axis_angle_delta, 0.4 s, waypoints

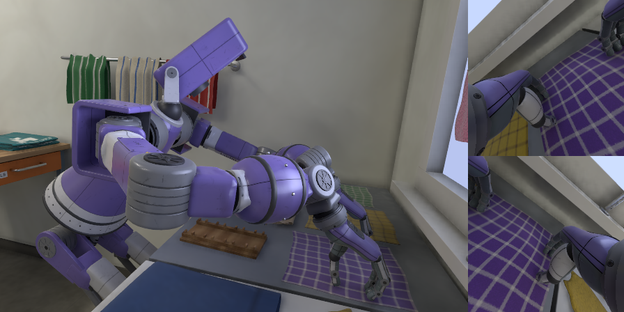R 632 -214 795, 0 -1 -100, 100 -5 0, 45, tips 15 17 124, 21 77 125, 4 77 125, -12 77 122. L 640 -30 795, 0 0 -100, -100 5 0, 44, tips 15 -17 124, 21 -76 125, 4 -76 125, -13 -77 122. Base. Camera 503 -798 1157, -22 95 -21, 97 23 6

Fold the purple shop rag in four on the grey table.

right position: 0.0 0.0 -0.3; rotation: -0.33 0.94 -0.11 0.1; gripper: 3.5; thumb: 0.0 0.6 0.0; index: 0.0 -0.5 0.0; middle: 0.0 -0.4 0.0; ring: 0.0 -0.6 0.0
left position: 0.0 0.0 -0.3; rotation: 0.33 0.94 -0.04 0.2; gripper: 3.5; thumb: 0.0 -0.5 0.0; index: 0.0 0.5 0.0; middle: 0.0 0.4 0.0; ring: 0.0 0.5 0.0
